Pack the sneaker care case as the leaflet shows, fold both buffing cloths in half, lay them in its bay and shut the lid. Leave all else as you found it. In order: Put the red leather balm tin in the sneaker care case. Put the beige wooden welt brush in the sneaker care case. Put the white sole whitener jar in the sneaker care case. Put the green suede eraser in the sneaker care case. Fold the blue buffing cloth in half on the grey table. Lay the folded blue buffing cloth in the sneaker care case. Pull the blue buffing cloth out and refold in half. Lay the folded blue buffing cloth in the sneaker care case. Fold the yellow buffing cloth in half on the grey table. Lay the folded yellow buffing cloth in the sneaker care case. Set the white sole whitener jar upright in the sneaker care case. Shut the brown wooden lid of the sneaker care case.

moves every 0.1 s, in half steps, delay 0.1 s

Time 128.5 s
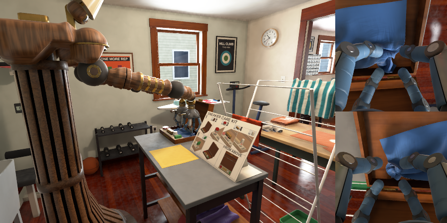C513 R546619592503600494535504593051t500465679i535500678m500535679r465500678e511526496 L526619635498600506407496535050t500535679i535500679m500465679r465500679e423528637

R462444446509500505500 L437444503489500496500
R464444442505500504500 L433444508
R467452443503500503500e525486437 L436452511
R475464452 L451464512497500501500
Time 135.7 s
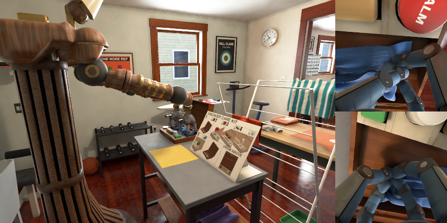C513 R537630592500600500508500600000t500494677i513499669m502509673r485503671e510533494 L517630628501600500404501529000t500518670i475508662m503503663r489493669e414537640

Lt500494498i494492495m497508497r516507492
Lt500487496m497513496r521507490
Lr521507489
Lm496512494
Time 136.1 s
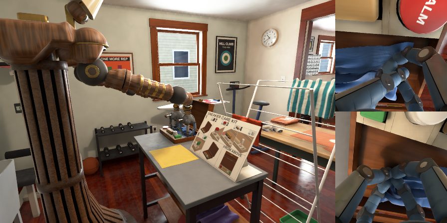C513 R537630592500600500508500600000t500494677i513499669m502509673r485503671e510533494 L517630628501600500404501529000t500519674i475508663m504507667r492493672e414537639

R496500499 L499498496i493492494m496512491
Lt500486492r519507486
hold
hold
Lt500484491m496513491r522508486
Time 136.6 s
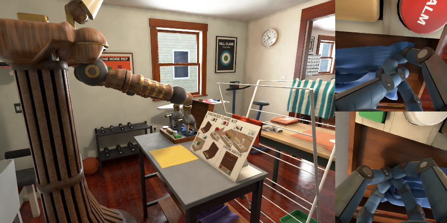C513 R536630592500600500508500600000t500494677i513499669m502509673r485503671e510533494 L517630628501600500404501529000t500519675i475508663m504508667r492492672e414537639

Lt500480490m496520491r526508485
R498500499 L501498496m495521491
Lt500478488m495522489r526508483
Lt500475486m495521485
L497502497t500474485i496492496m495521484
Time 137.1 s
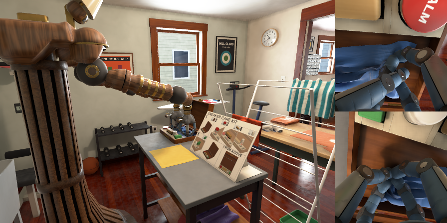C513 R536630593500600500508500600000t500494677i513499669m502509673r485503671e510533494 L517630628501600500404501529000t500521679i472508660m506513671r502490670e415537639

Lt500473484m494521483r517510487
R498500499 L497504497i500492500
Li503491503
hold
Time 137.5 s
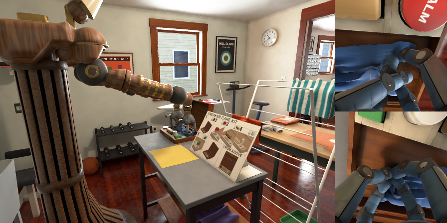C513 R536630593500600500508500600000t500494677i513499669m502509673r485503671e510533494 L517630628501600500404501529000t500520680i468509656m506513672r505490668e415537639

L498504495
R498500499
Lt500473483i503491504r516510488
hold
Lt500472483r517510488
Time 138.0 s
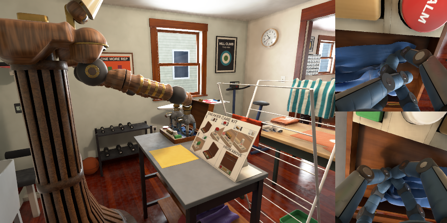C513 R536630593500600500508500600000t500494677i513499669m502509673r485503671e510534495 L517630628501600500404500529000t500520680i469509657m507513672r506490668e415537639

Li500491501
hold
hold
hold
Lr516510487
hold
hold
L500506494
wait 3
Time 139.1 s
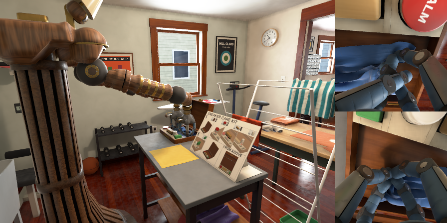C513 R536630593500600500508500600000t500494677i513499669m502509673r485503671e510534495 L517630628500600500404500529000t500519681i469509657m507513672r507490669e415536639

R499494497 L500502494m493522482
R498488499 L500496494
R500482500m498477484 L502486494
R500474500 L504474495
R502460501t500521486e502478511 L504458495
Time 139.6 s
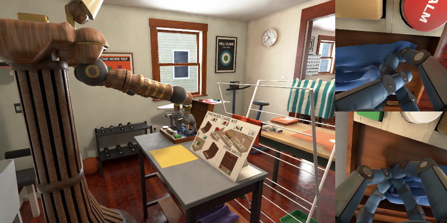C513 R536629593500600500508500600000t500494677i513499669m502509673r485503671e510533494 L518629627500600500404500529000t500520681i469509657m507513672r507490669e415536639

R502450501e505472510 L503450497
R504448501r518497489 L504448501t500472482i501491501r516510487
R503456499i489501494m498476483 L504456499
R503474499 L503474499t500484492i519491515m493502499r500510501
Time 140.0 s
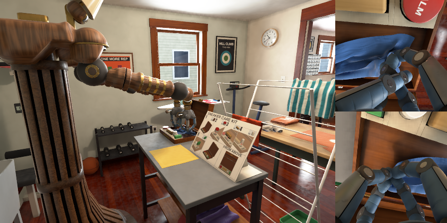C513 R537618594500600500508500600000t500494677i513499669m502509674r485503672e513526494 L519618627501600500404501529000t500520681i468509657m507513672r507490669e415531641

Rt500522485i489501493 Lt500484491i523491513m493499496r501510500
R499498497 Lt500480488i517491509m493505490r507510495
Rr519497488 L499498497t500476485i509491503m493512485r516511488
Rm498475482 Lt500481489i508493506m493508491r515511489
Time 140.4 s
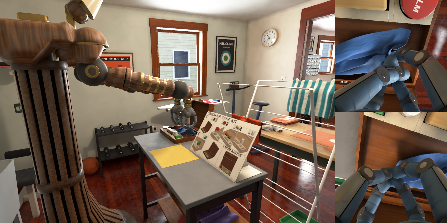C513 R537616595500600500508500600000t500494677i513499670m502509674r485503672e513526494 L519616627501600500404501529000t500518680i477507660m507509671r500489674e415531641

Lt500489493i515494512m493500498r507512495
R498496493t500519486i490500494m498477484r517497489 L496496499t500492495i519498514m497496500r503506497
R497492484500504500500t500502495i502500501m498494494r504497497 L490492503t500502498i532498517m497482505r491505501
R499488474500510500500t500480500i518501506m498518502r485497504 L486488508500502500500t500519501i548498516m497464507r473504503
